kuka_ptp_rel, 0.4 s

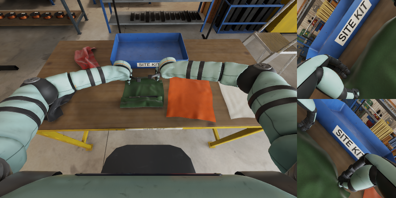R joints 72 36 -81 87 58 -68 97, 557 -53 32, -1 7 -100, 100 9 0, 0, tips 13 34 105, 18 41 105, 4 40 105. L joints 63 38 -71 86 53 -77 89, 566 118 13, 2 9 -100, -100 6 -1, 34, tips 13 -16 104, 18 -63 105, 4 -62 106. Torso joints 303. Base. Head 0 55. Camera 100 0 556, 52 0 -86, 0 -100 0

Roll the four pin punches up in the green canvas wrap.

R: PTP_REL {A1 0.02, A2 -0.09, A3 0.00, A4 -0.22, A5 0.07, A6 0.10, A7 -0.16}
L: PTP_REL {A1 -0.14, A2 -0.06, A3 -0.06, A4 -0.39, A5 -0.22, A6 0.47, A7 -0.28}
L: GRIP(27.3)
L: SET_thumb({thumb_x 0.5, thumb_y -5.2, thumb_z -0.1})
L: SET_index({index_x -0.3, index_y 7.0, index_z 0.6})
L: SET_middle({middle_x 0.4, middle_y 6.5, middle_z 0.0})
